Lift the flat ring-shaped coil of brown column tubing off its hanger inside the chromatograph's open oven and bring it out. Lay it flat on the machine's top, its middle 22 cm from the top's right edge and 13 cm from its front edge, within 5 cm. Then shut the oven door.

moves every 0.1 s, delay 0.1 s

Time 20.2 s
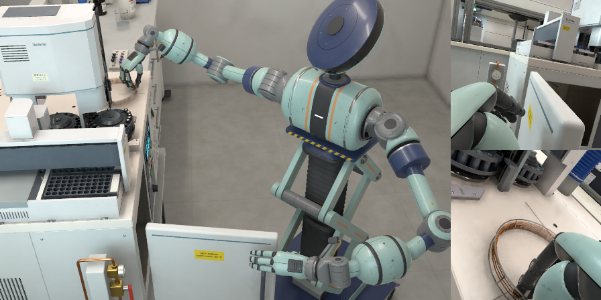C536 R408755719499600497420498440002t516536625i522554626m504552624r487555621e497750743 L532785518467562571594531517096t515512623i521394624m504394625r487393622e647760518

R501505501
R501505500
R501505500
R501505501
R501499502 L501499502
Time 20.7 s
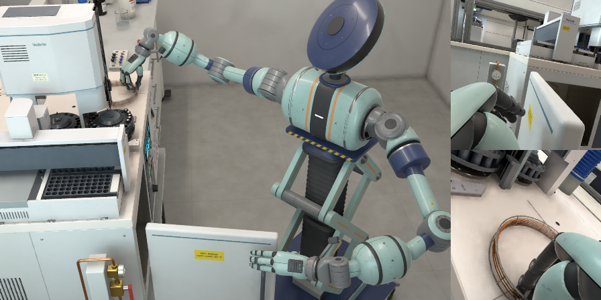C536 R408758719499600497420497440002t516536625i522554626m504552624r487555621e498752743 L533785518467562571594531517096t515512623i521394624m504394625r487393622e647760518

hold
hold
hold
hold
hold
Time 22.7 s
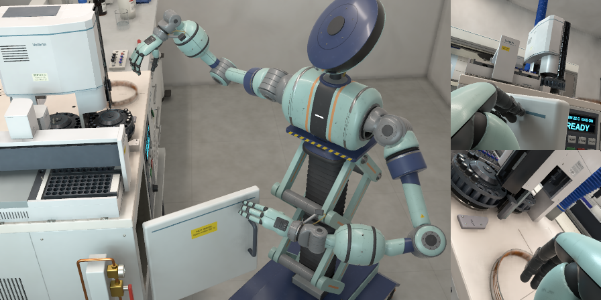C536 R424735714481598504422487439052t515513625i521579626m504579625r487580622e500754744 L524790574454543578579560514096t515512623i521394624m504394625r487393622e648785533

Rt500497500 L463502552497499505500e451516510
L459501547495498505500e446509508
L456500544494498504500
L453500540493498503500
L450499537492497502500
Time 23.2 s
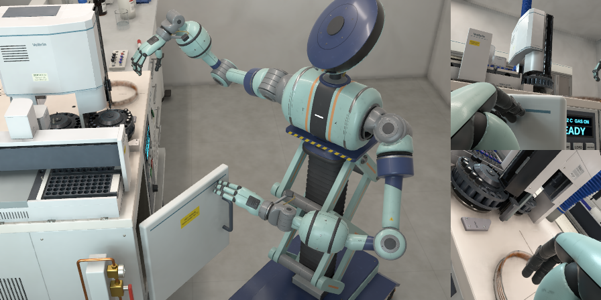C536 R425735714480598504422487439062t515508625i521586626m504585625r488586622e501755745 L502791599448543574573568511096t515512623i521394624m504394625r487393622e623791537

L447499532490497502500
L445498526489496502500
R501499501 L447498520489496501500
L451497515489496501500e449476519
L458497509489496501500e459480520
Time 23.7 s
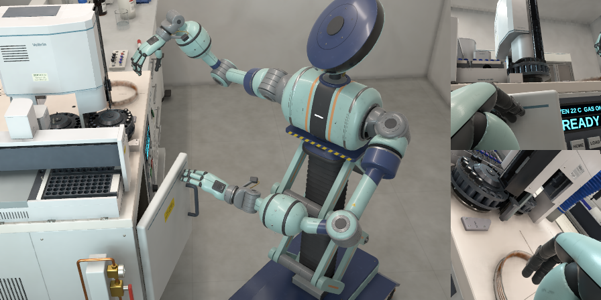C536 R425735714480598504422487439062t515508625i521586626m504585625r488586622e501755745 L473792613443554562570572502096t515512623i521394624m504394625r487393622e588778540

L467497505490496500500e469484518
L473496503492497500500e477488516
L479497502494497500500e482493515
L483497501494498500500e487497514
L487496502495498500500e490499512
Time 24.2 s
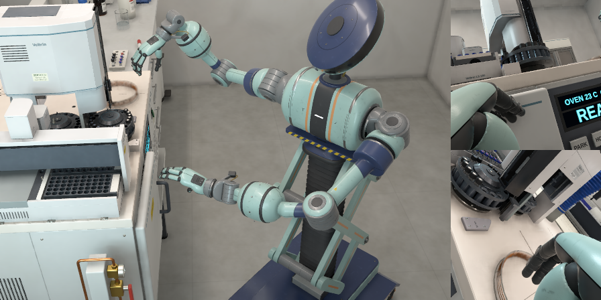C536 R425735714480598504422487439062t515508625i521586626m504585625r488586622e501755745 L456792614439562550570572495096t515512623i521394624m504394625r487393622e571766547

L490497501496498501500e492500511
L493498501497499501500e493502510
L497497501498500500500e497505507
L500497502
hold
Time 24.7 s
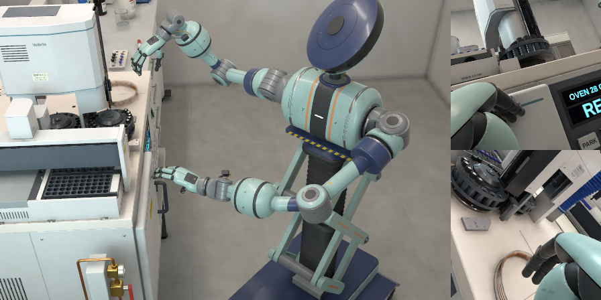C536 R425735714480598504422487439062t515508625i521586626m504585625r488586622e501755745 L451792614439565545570571492096t515512623i521394624m504394625r488393622e567762551

hold
L509497502
L519498502
L531498501
L541497501
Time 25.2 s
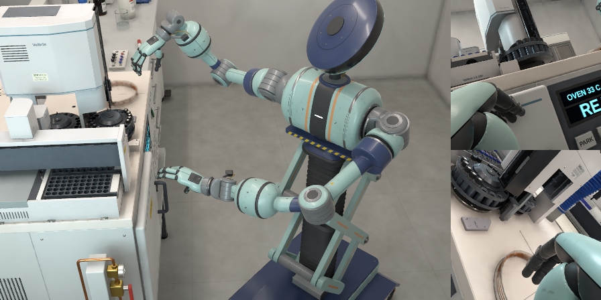C536 R425735714480598504422487439062t515508625i521586626m504585625r488586622e501755745 L456793614439565545570571493096t515512623i521394624m504394625r488393622e568761548

L545497502
L544498502500500500500
L534499502
L523499502
L512498502
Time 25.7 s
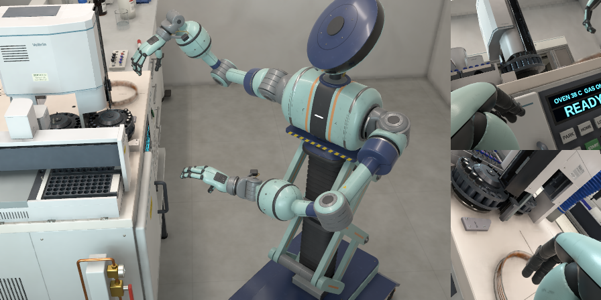C536 R425735714480598504422487439062t515508625i521586626m504585625r488586622e501755745 L476792613438565545569572493096t515512623i521394624m504394625r488393622e577756536

hold
L501499501
hold
hold
hold
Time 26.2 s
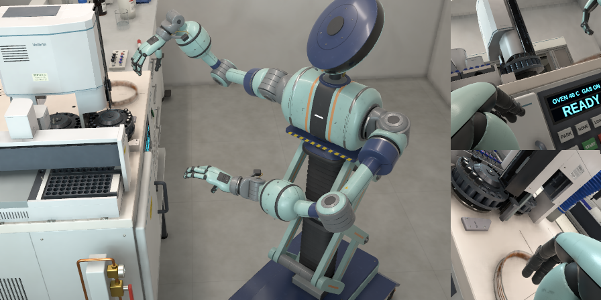C536 R425735714480598504422487439062t515508625i521586626m504585625r488586622e501755745 L478792613438565545570571493096t515512623i521394624m504394625r488393622e579755534

hold
hold
hold
hold
hold
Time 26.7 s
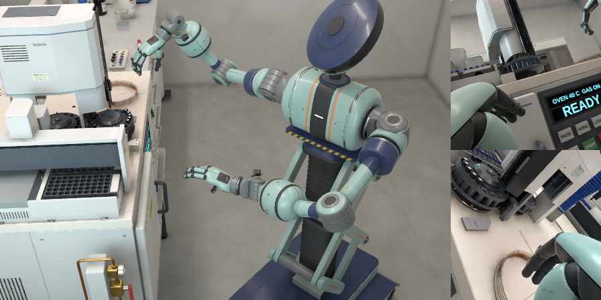C536 R425735714480598504422487439062t515508625i521586626m504585625r488586622e501755745 L478792613438565545570571493096t515512623i521394624m504394625r488393622e579755534

done
